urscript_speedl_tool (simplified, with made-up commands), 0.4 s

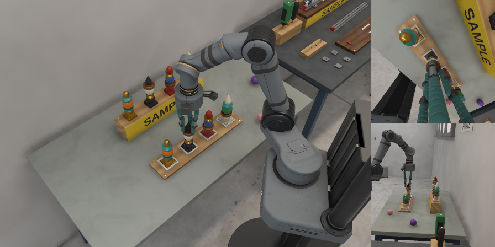R 10 1030 862, 0 100 0, -75 0 66, 31. Base. Camera 2027, 0 76 65, 100 0 0

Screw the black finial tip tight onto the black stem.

speedl(in_tool([0.001, 0.001, 0.000, 0.00, 0.01, -2.03]), a=5)
rq_move(193)
set_base([0.000, 0.000, 0.000])
